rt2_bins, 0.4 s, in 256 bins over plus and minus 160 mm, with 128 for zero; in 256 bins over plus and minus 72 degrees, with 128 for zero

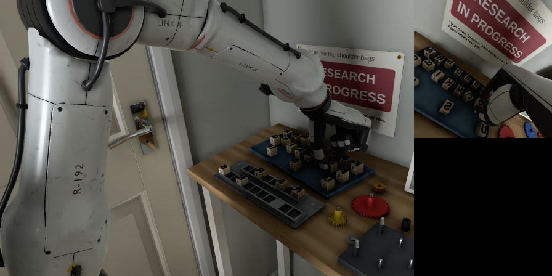R 629 -286 41, -1 0 -100, 79 -62 -1, 8, tips 21 45 176, 22 85 178, 9 62 99, -14 57 89, -30 57 80. Camera -93 -308 494, 80 39 -45, 36 -92 -15

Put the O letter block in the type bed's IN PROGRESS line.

0 122 134 154 128 128 128 255 128 128 128 128 128 128 128 128 126 128 129 125 127 129 126
